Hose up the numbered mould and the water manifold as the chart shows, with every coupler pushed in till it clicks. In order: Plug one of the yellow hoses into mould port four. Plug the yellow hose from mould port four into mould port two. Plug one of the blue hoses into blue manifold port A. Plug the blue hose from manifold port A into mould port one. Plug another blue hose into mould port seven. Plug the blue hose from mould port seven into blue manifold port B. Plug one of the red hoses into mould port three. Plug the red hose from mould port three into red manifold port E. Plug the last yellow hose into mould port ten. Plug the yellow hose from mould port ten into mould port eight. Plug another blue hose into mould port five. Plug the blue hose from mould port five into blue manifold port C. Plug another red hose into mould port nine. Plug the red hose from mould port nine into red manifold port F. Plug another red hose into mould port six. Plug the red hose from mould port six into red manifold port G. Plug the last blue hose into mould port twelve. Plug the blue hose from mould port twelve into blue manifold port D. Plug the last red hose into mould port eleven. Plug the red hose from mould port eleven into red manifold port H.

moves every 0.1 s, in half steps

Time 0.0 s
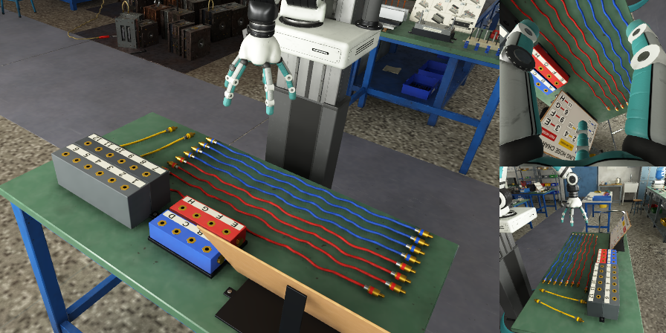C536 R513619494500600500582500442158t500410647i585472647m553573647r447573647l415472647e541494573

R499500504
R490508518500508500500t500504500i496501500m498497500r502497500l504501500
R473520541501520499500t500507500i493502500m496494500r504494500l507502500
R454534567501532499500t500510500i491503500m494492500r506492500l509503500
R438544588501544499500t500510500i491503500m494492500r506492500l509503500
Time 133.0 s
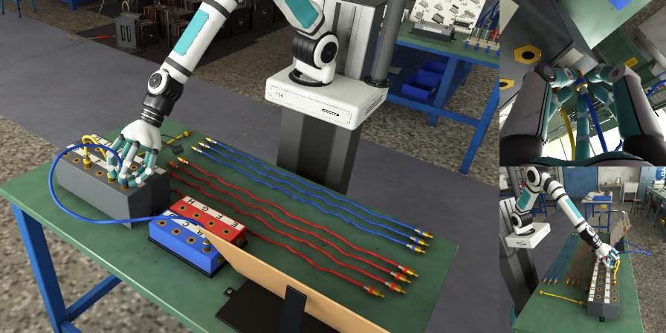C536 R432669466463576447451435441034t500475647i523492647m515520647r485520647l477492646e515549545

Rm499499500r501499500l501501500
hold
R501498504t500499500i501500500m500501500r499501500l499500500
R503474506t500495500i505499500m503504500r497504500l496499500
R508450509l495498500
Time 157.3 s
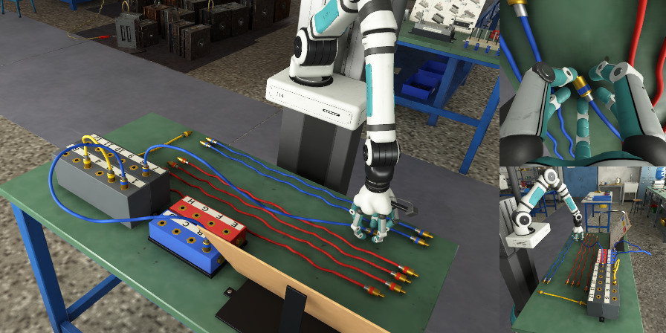C536 R595700459512599499402512513036t500475647i525492647m516522646r484521647l475492647e576553519

Ri495502500m497496500r503496500l505501500
R499502504499500499500t500498500i496501500m497496500r503496500l505501500
R499502504499500496500i496501500r503496500l505501500
R497500503499500484500i495502500m497496500r503496500l505502500
R496498504498500475500i495502500m497496500r503496500l505502500
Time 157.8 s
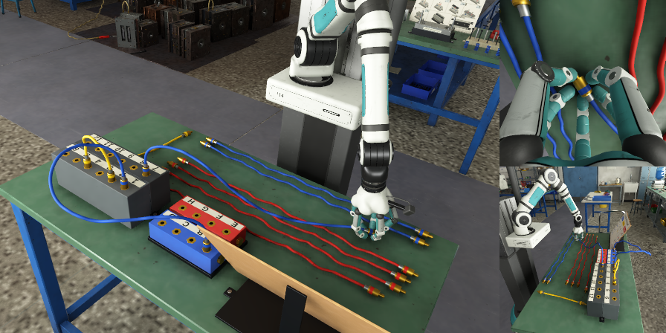C536 R595700459520598498403520513028t500473646i519494647m512517646r488516647l482494647e574553518

R493498504495500466500i495502500m500501500r503496500l505502499
R493498504495500460500i495502500m501502500r500501500l506502500
R493498504494500456500i499500500r500501500l505502500
R493500504494500453500t500501500i497501499m499499500r502498499l502500499
R491500503494500450500t500502499i495501497m497498499r503496498l503501497
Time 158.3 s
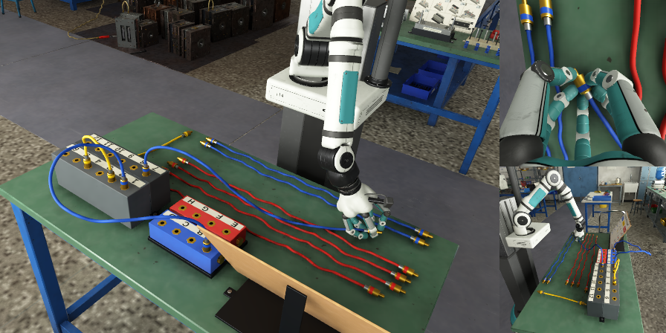C536 R594699460555583493418556511027t500473647i517495648m512515646r489514647l486496647e563555515

R491498503492500449500
R493496504492502449500
R493496504492502449500
R491492503492500449500
R491488503494500450500
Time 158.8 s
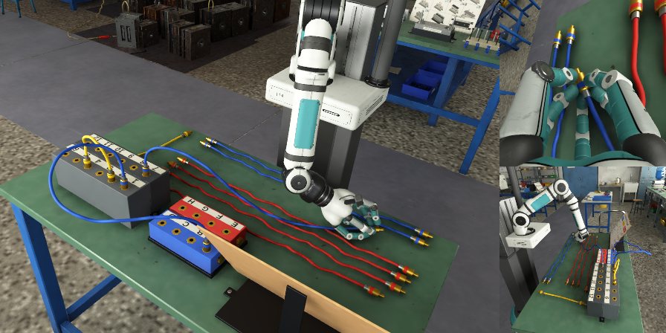C536 R593696460587549488452587507024t500475646i515495646m511515646r490513646l487496646e548569506

R494490503495500463500l502500499
hold
R501498504499500496500
R500498503
hold
hold
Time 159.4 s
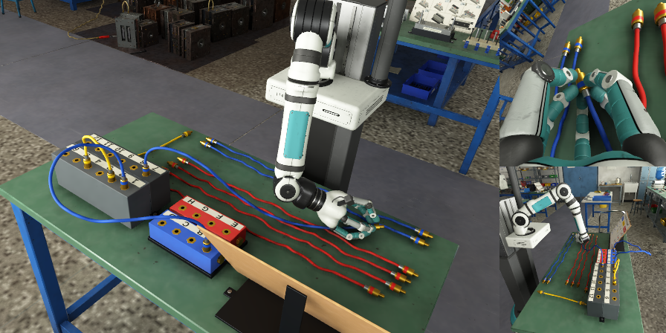C536 R593695460592538487462593505024t500475646i515495646m511515646r490513646l487496646e544575503

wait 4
Rt500503499i493502496m497496498r505495497l506502497
Rt500507497i488504493m494491495r508490494l510504494
Rt500509496i485505491m492489493r509488492l513504492
Rr509489492
Rt500503499
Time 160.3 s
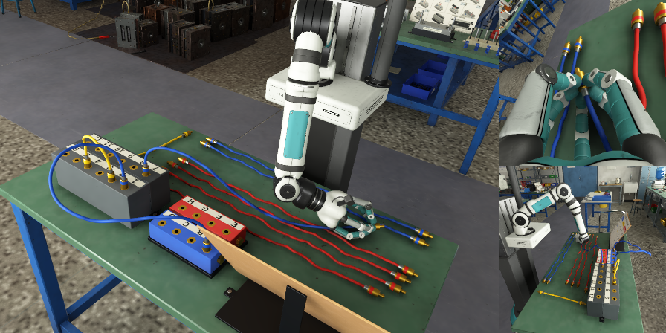C536 R593695460592538487462593505014t500484642i514494646m509512644r491510645l488494645e544575503

hold
hold
hold
R501500504
R503500503
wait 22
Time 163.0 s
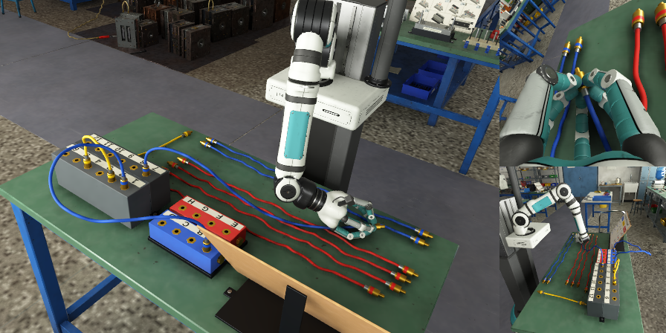C536 R593695460592538487462593505014t500484642i514494646m509511644r491510645l488494645e544575503

R500466503493498513500
R496432504485496528500
R474416508481494541500
R448422512481492546500
R419436514481488549500
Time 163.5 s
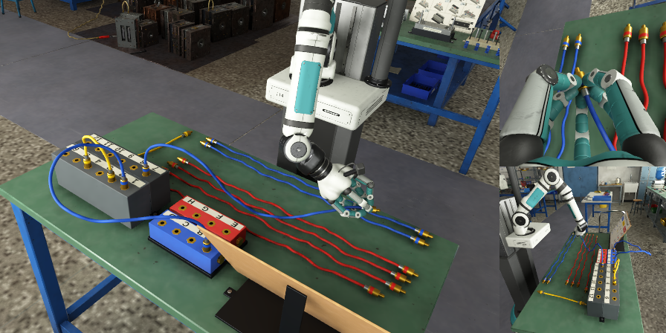C536 R585679461576563484436576490013t500484642i514494646m509511644r491510645l488494645e549552519

R398450516482484551500
R387458515485482551500
R385462517487482549500
R385462517489480549500
R384462518491476548500
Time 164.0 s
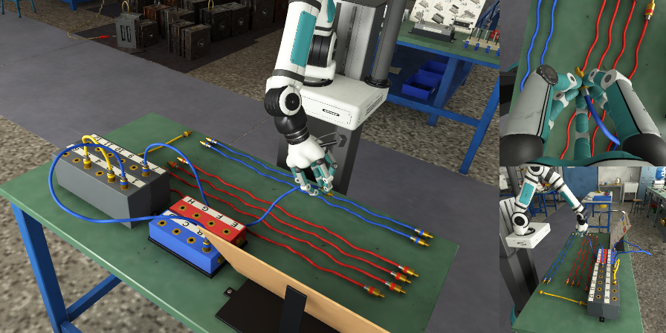C536 R554668465544588484413538469013t500484642i514493646m509511644r491510645l488494645e549538540

R382464517491474548500
R382464517491474548500
R384464518491474548500
R384466518491474548500
R387470518492474549500
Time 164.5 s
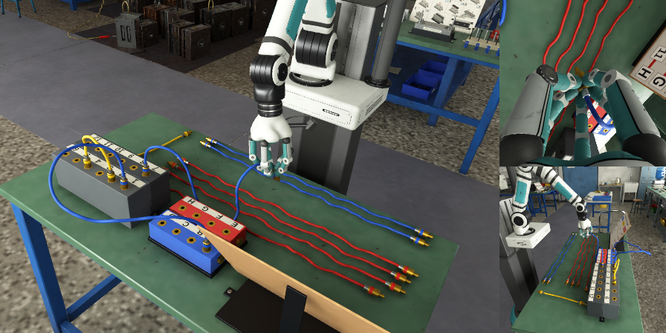C536 R522659469507598482416496446013t500484642i514493646m510511644r491510645l488494645e550532553

R395478518491474551500
R419502514492478547500
R446524511495482541500
R462538504495484535500
R466540485494488528500
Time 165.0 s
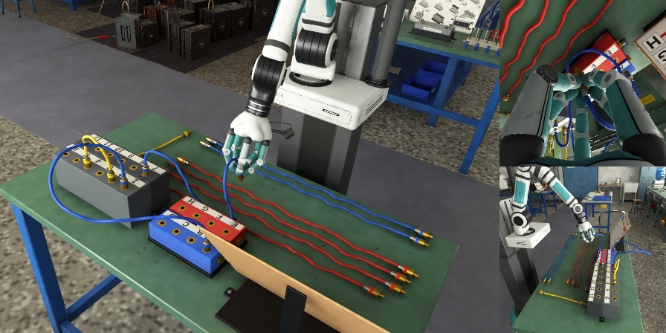C536 R503663470476593474435464433013t500484642i514493646m510511644r491509645l488494645e551531555

R468542467494492523500
R465540456493496518500
R458526443493498513500
R451512436491498508500
R447506431490500507500
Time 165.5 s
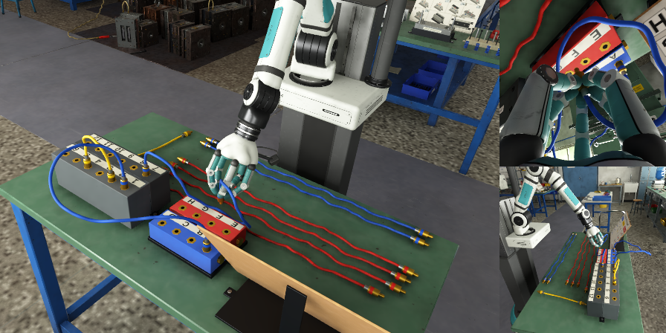C536 R492669455465588467443452433013t500484642i514493646m510511644r491510645l488495645e545538541

R447504431491500506500t500501500i485508491m492492494r509490493l513506492
R450504431493500504500
R450504434493500504500
R454504441494500503500l514506492
R464502454i484508491
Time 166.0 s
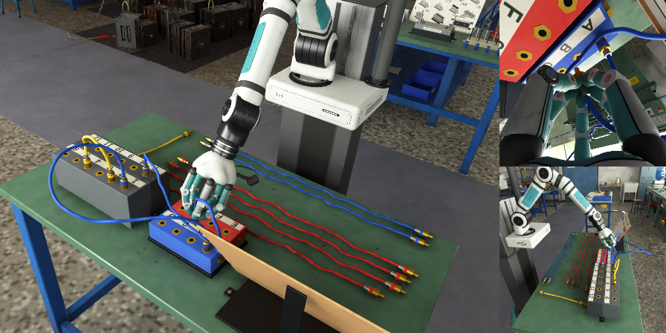C536 R479671436463585463444447436013t500484642i514493646m510511644r492509645l488495646e537547530

R482500476m492492494
Rt500501500
hold
Rr510489492
R500504503497500500500t500502499m491491493l515506491
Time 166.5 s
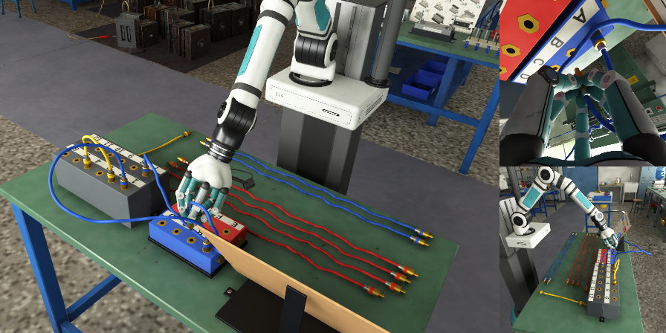C536 R477671434463585462444447436012t500485642i513493647m510510644r492509645l488495646e536549528

R500514503i484508490
R500522506497502497500
R500526506496502496500
R501526504496500496500
R501522504
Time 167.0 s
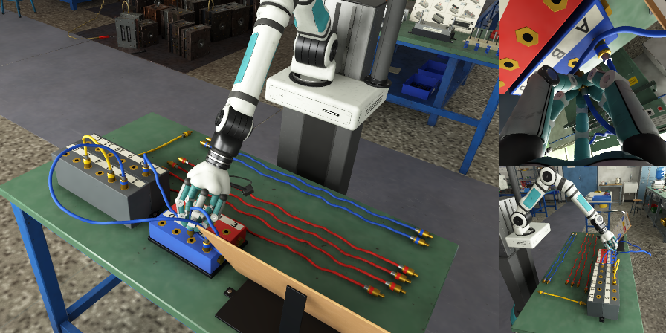C536 R477676434465585460443447438012t500485642i513493647m510510644r492509645l488495646e534551526

R501516504
R501512504
R501510504
R501512504
R501512504
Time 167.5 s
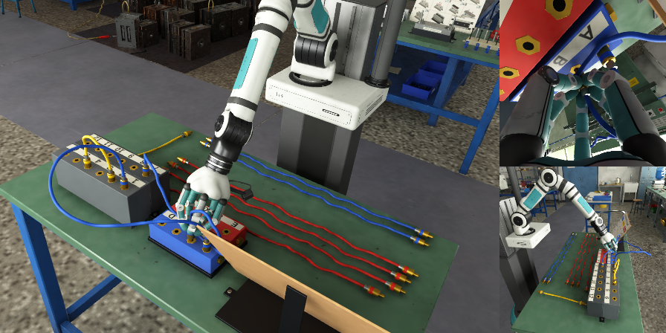C536 R477680434465585460443447438012t500485642i513493647m510510645r492509645l488495646e533553524

R501508504
hold
hold
R501506504497500500500t500504498i480510487m489488491r512486489l519508488
R501508504496500501500t500512492i469513475m482479480r519476477l530512476
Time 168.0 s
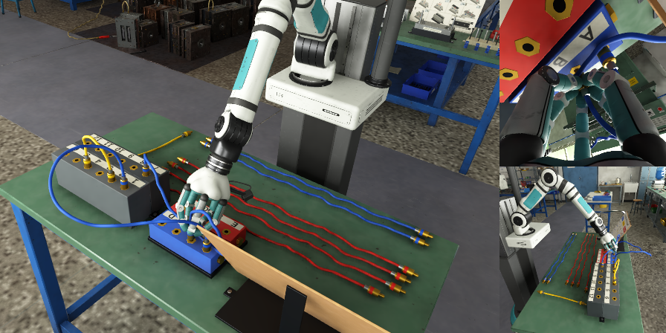C536 R477680434465584459443446438011t500486642i513493647m510510645r492509645l488495646e533553524

R503512506496500501500t500518488i462516466m478473471r523470468l537514467
R503516506t500517488i462516465m477473470l537514466
R501518504
R501520504
R501526504
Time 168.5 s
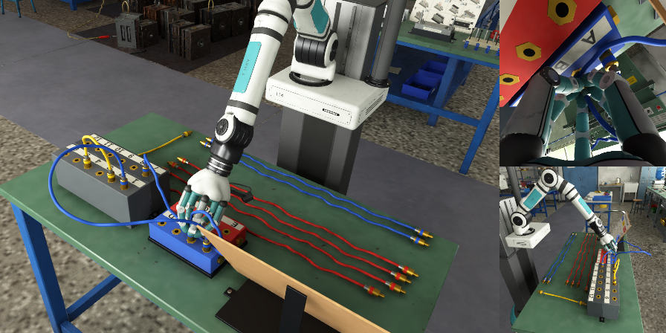C536 R477681434464583458443445439009t500489640i513493646m510510644r493509645l489496646e533553524

R501528504
R501524504
hold
hold
hold
hold
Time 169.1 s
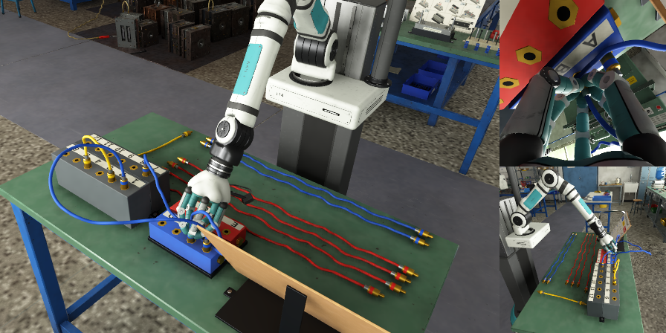C536 R477682434464583457443444439009t500489640i513493646m510510644r493510645l489496646e533554523

R500516503
R500510503
R500504503
R500500503
R500498503
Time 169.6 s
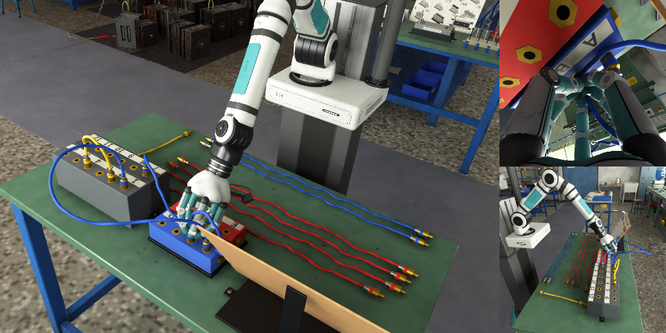C536 R477682434464584458443445439009t500489640i513493646m510510644r493509645l489496646e533554523

hold
hold
R501498504
Rt500515490i462515466m477473471l536513467
R500498503t500509495i471512477m482480481r517478479l527510478
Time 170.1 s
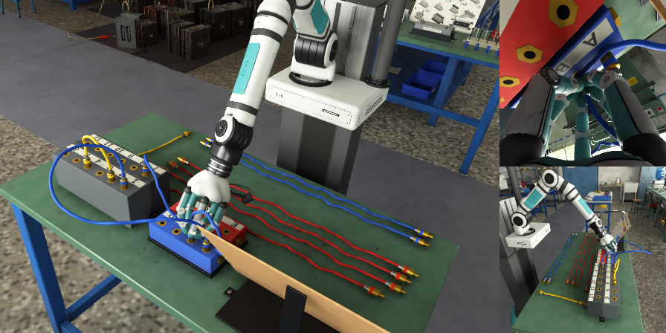C536 R477682434464584458443445439008t500489640i513493646m510509645r493509645l489495646e533554524

Rt500497502i492506492m494496495r504495494l507503493
Rt500489505i508501499m502508501r495509501l491498500
Rt500488506i510500500m504510502r494511502l488497501
Rt500488506i511500502m504511503r493512503l488497502
R503502506t500492503i507500501m504509502r496506501l493498501
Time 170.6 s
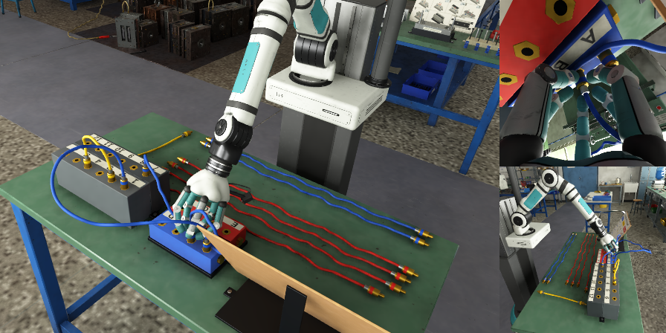C536 R477681434464583458443445439030t500477646i523493647m514519647r486519647l478492647e533554524

Rt500494502i502500500r499501500l498500500
Ri499500500
Rl501501500
Rt500502500i497501499m498496499r502497499l503501499
Rt500506497i492502496m494491496r505493496l508502496
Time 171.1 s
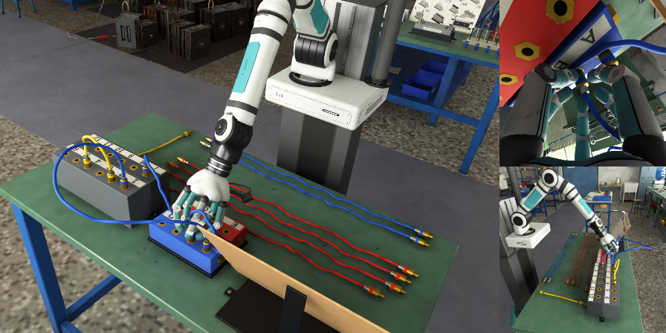C536 R477681434464583458443445439031t500478646i522493646m514521647r487518646l478493646e533554524

R503500506t500507497i491503495m493489495r506492495l510503495
R503480506501500499500t500502499i496501498m497495497r502497498l504501498
R501458507504500499500t500494502i506498502m504504501r496505502l494498502
R515450521506500497500t500489503i512496504m508510504r492510504l488496504
R538454544510500493500m507510504r493510504
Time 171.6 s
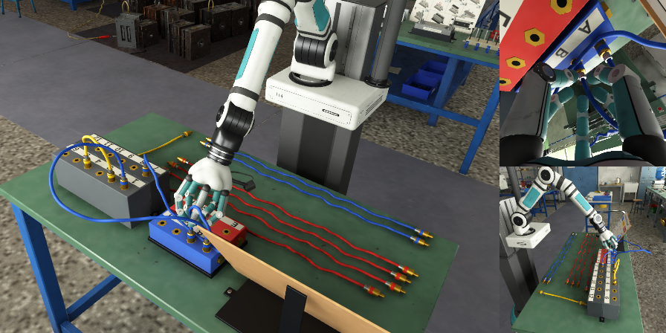C536 R479673437466586461442448437033t500474646i523493645m515519646r486519645l477492645e535549528

R557464570516500490500m506508503r496506502l493498502
R569478589519500490500t500498500m503505501
R575490603520500489500m500501500
R579496610521500488500
R580498614520500489500
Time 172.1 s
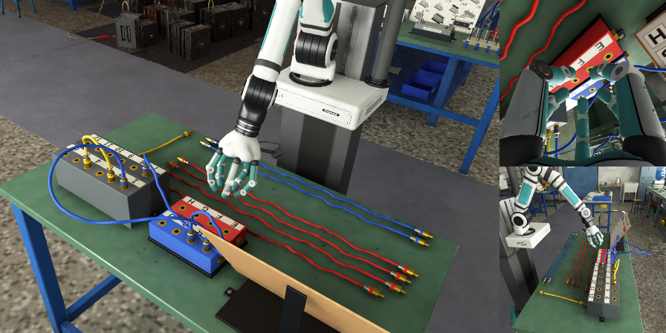C536 R499669462475594476438466429043t500471647i527491646m518525647r483523647l473491646e545537543

R579500616520500492500
R558504617521490493500
R524508616523472492500
R483512597524460490500
R450514566520454492500
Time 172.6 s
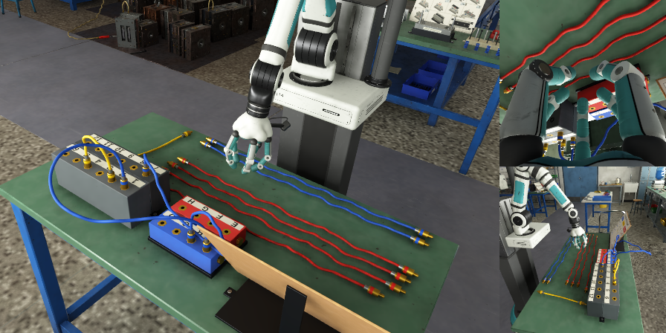C536 R506670490485598490454484413042t500471647i527491646m517524647r483523647l473491647e550531557

R433516543518452493500
R424518540517448495500
R416518543513440496500
R409520550511436497500
R403520552511430500500
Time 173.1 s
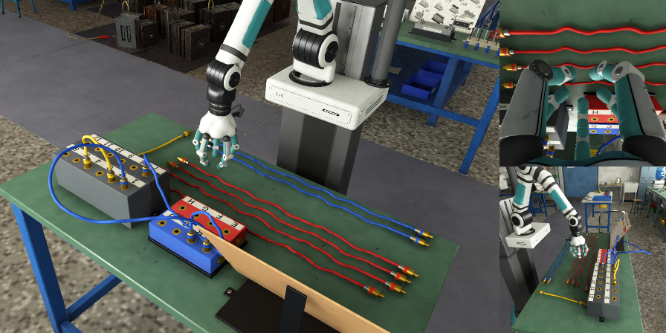C536 R484675502493600497505497400042t500471647i527491646m517524647r483523647l473491647e538535553

R399522554510426502500
R395522555510424504500
R393524557511422506500
R395530555515422504500
R403538550518428502500
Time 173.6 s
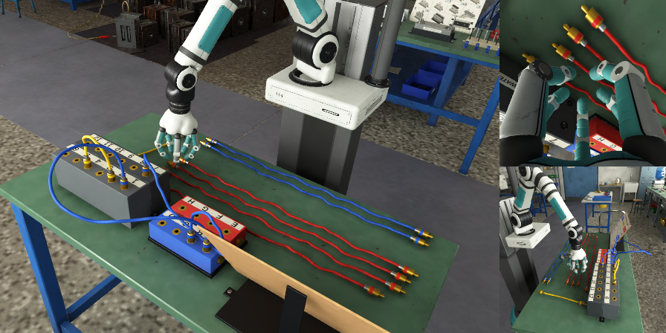C536 R456682516493600503569507428042t500471647i527491646m517524647r483523647l473491647e521542553

R434550533514450503500
R469556517507472504500
R493536504
R501512501
hold
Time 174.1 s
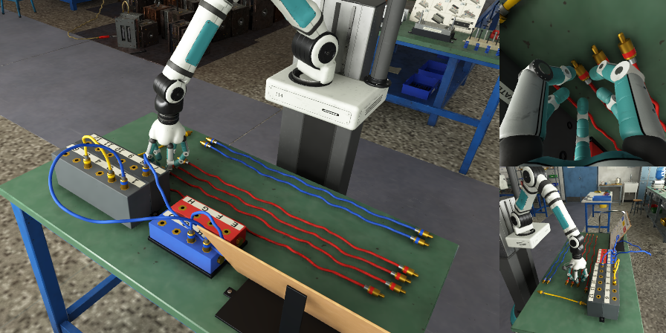C536 R449691519490599506581511442042t500471647i527491646m517524647r483523647l473491647e512549550

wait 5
R501500501
hold
hold
R500516503501498501500
R499530504
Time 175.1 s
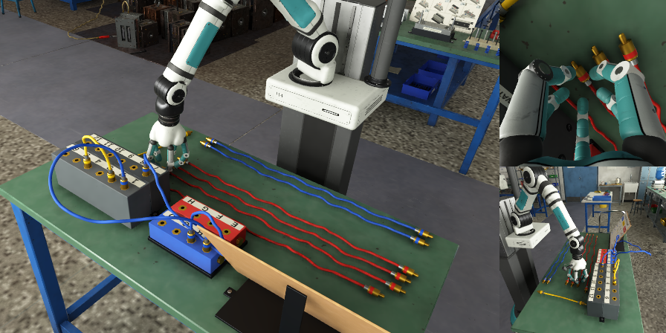C536 R449694520490599507581512443042t500471647i527491646m517524647r483523647l473491647e511550549

R499530504
R500518503
R500512503
R500510503
R500510503
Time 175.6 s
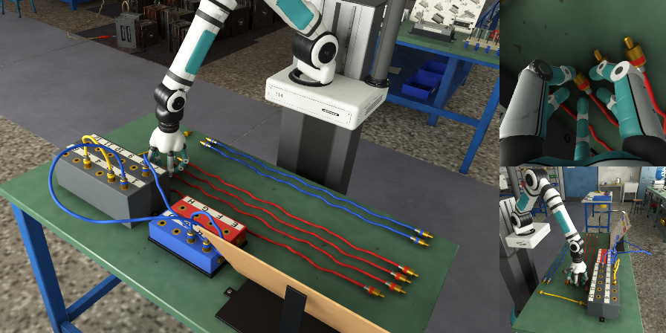C536 R449698520490599507581512443042t500471647i527491646m517524647r483523647l473491647e508553548

R500508503
R499508504
hold
R500506503
Ri501500500
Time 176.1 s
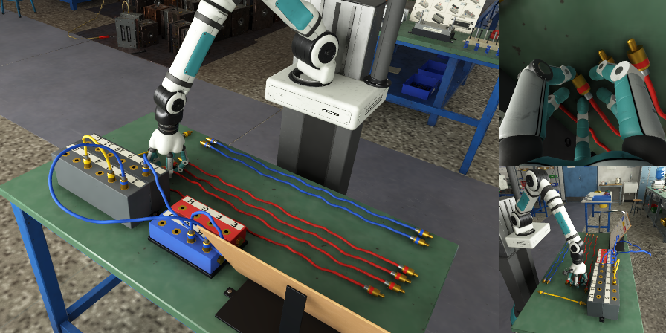C536 R448700520489599507581513443042t500471647i527491646m517524647r483523647l473491647e507554548

R503502503m500499500
hold
hold
hold
Ri499500500m499498500r501498500l501500500
Ri496501500m497496500r503496500l505501500
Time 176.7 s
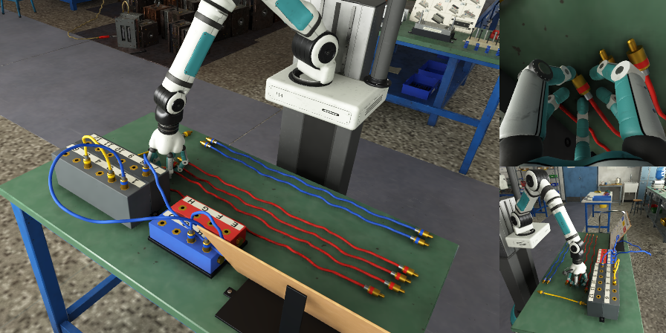C536 R448700520489599507581513443041t500471647i527491646m517523647r484523647l473491647e507554548

Rm497496500r503496500
Ri496501500m496495500r503496500l505502500
R503502503501500501500i495502500m496495500r503495500l505502500
R503502503503500503500m496495500r503495500l505502500
R504502501508500509500i495502500m496495500r503495500l505502500
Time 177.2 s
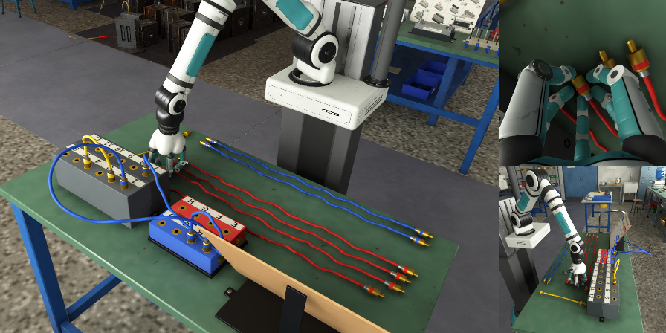C536 R448700520487599509581515443029t500471646i521493647m511516647r488516647l480494647e507554547

R506500500513500516500i495501500m496495500r504495500l505502500
R507498499518500524500i495501500m500499500r504496500l505502500
R507498499521502530500i495502500r501500499l505502500
R509500497522500534500i495502500m500501499l506502500
R509500497526500539500t500501500i499501499m497498499r502498499l502500499
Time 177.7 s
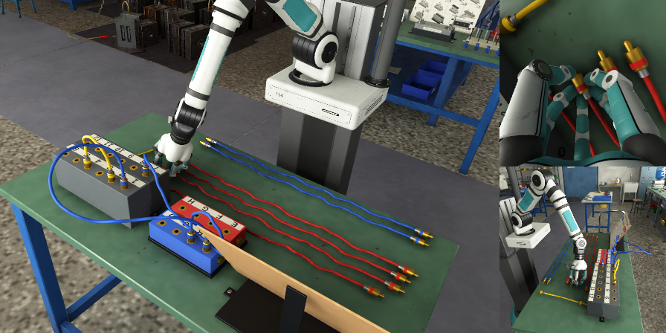C536 R449699520463589526573545449027t500471647i516495648m511513647r489514647l485496648e512554540

R507498496529500541500t500503499i497501497m496496498r504495498l504501497
R507500496531500543500m496496498
R509498497529500544500
R509496497529500544500i497501499r503497498
R506494497529500541500
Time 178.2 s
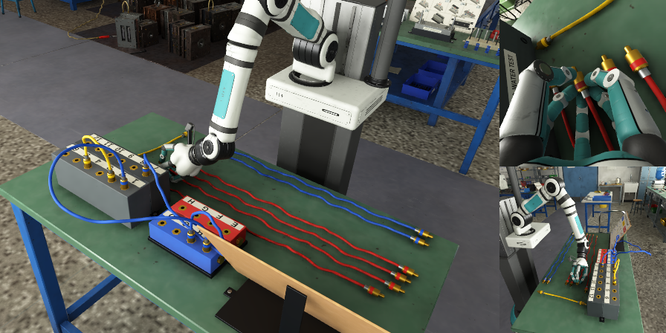C536 R450697519434558547548581466021t500473646i517495647m509512646r491511646l486495647e516564524

R504490499529500541500
R506490500524500536500
R504494501512500519500
hold
Ri496501498
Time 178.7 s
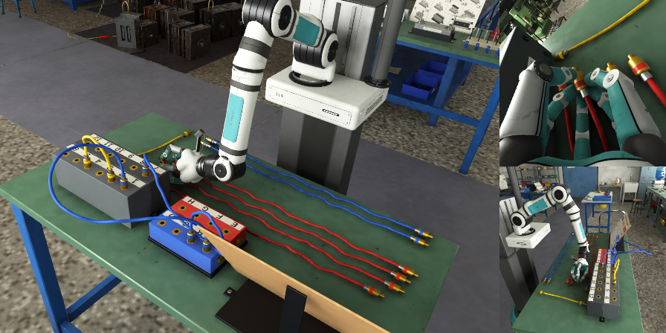C536 R450695519424537553531593478020t500473646i517495647m509511646r491510646l486495647e518575515

hold
hold
hold
R499500504
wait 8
Rt500503499i492502496m496495497r505495497l507502496
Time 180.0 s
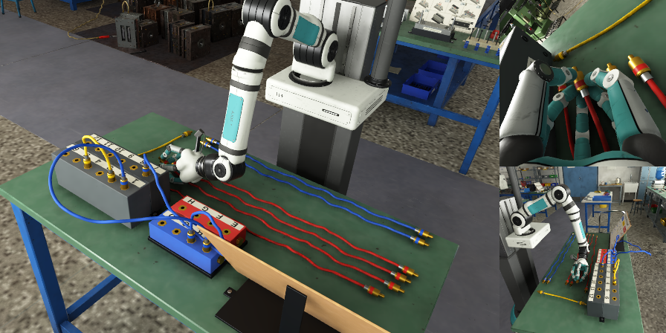C536 R450695519424538553531593478020t500473646i516495647m509511646r492510646l486495647e518575515

Rt500507497i487504493m493491494r508491494l512504493
Rt500508496i485505491m491489492r509489492l515505491
Ri485505491
Rt500504498i485506491l515506491
R500498503497500500500t500503499
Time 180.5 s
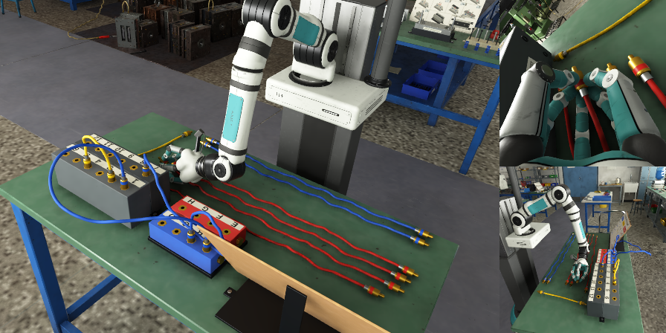C536 R450695519424538553531593478014t500479643i515494646m508509645r493508645l487495646e518575515

R500486503486500491500r509490492
R499472504472502480500
R500462506464504471500
R500460506461504466500
R497458506461506463500
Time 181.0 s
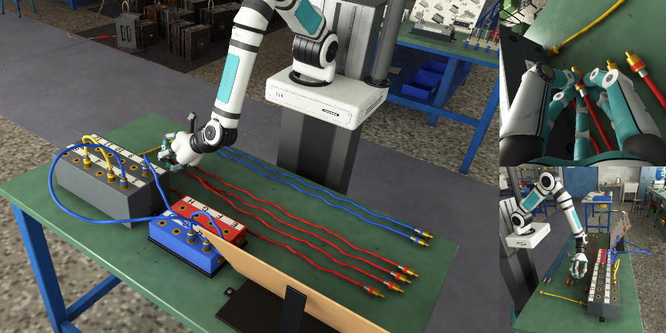C536 R450688519438567540549574453014t500479644i515494646m508509645r493508645l487495646e520557529

R496458504461508463500
R496460504464508463500t500502499
R494462503467510463500m491491492
R491466503469510466500
R489468503471510467500
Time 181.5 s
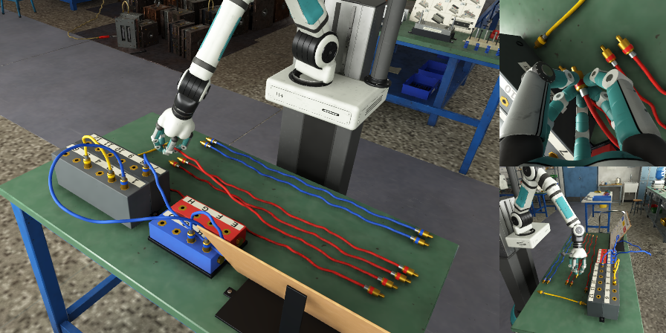C536 R449678519467592519562536431014t500478643i515494646m508509645r493508645l487495646e523542548

R487470504472512468500m491491493
R484468501472514466500i485507491l515507491
R483468503471514464500
R482468501467514463500l515507490
R479466501465516461500
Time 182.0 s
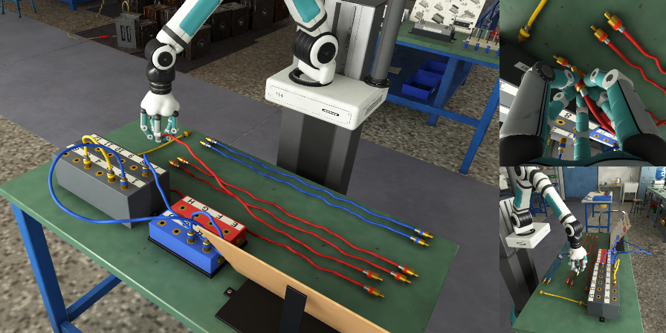C536 R445669518498600493557496418014t500479643i515495646m508509645r493508645l487495646e520541558

R477466500465516461500
R477466500465516461500m491490492
R479466498462516461500t500502500
R477466497462516464500
R466470480466514468500
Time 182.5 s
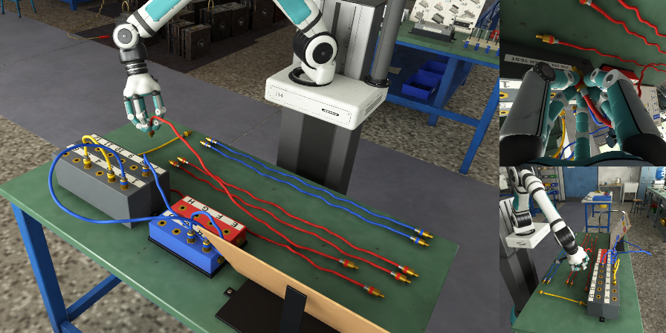C536 R439659516526588460536453420014t500479644i516495646m508509645r493508645l487496646e508547564

R454476456469510474500i484506490
R449488438478506486500
R450498431487502498500
R452502427491500506500
R453504426494500508500
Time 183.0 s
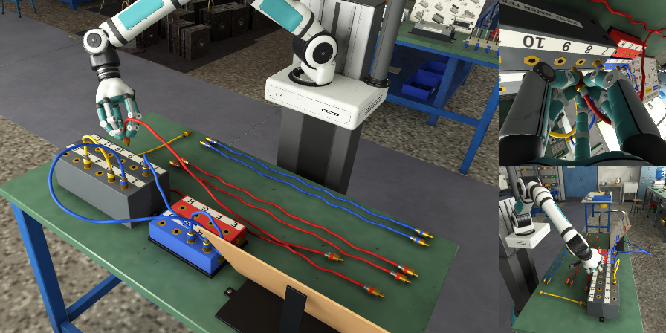C536 R424657498530579447531439427014t500479644i515495646m508509645r493508645l487496646e495561560

R453504429494502508500
R453502429496502507500
R456502434497502506500i484507490
R463504442m490491492
R478502463497500503500t500505497i484505491m491490492l515505491
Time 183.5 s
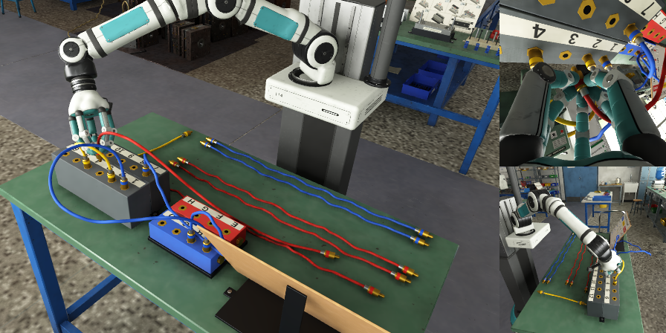C536 R412658480527579445533439428014t500479644i516495646m508509645r493508645l487495646e488576552

hold
Rt500505498
hold
hold
R501506501499500499500
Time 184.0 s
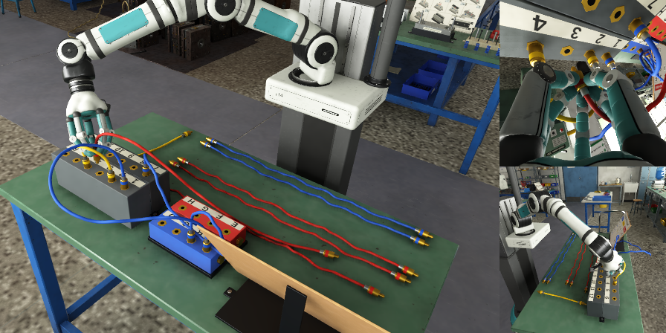C536 R412658479526579444533438429013t500479644i516494647m508509645r494508645l487495646e488577551

R501516501500500497500
R501524501501500496500
R504526501502500493500
R504528501502500493500
R506530503502500493500
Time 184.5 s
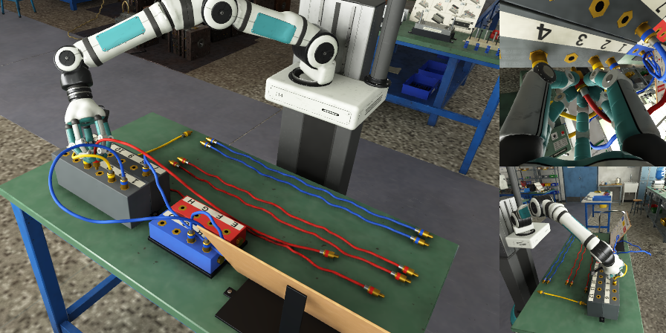C536 R411663479528578445531438428013t500479644i516494647m508509645r494508645l487497646e485582550

R507522504
hold
hold
hold
R511508506503500492500
R514510509506502489500
